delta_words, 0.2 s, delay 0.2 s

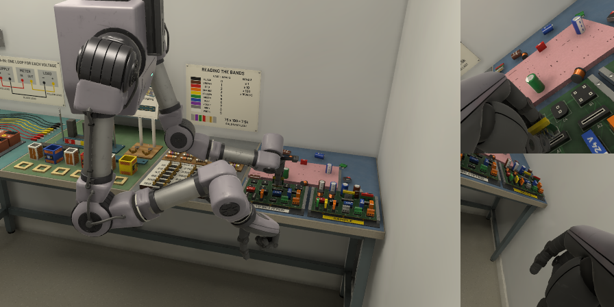R 87 688 906, 1 100 0, 81 -1 58, 27, tips 15 18 124, 23 75 126, 5 43 74, -11 40 66, -27 37 59. L 207 797 1480, 3 100 3, -23 4 -97, 3, tips 15 -38 124, 21 -56 126, 5 -56 125, -12 -43 56, -28 -40 51. Base. Camera 844, 1 42 91, 100 -3 0

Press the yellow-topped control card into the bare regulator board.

R tipaway 0 close 1t500500500i500500500m500500499r500500500l500500500 L right 1 down 2 tipaway 0 close 3t508459476i498528486m500519488r500500500l500500500 B500500500
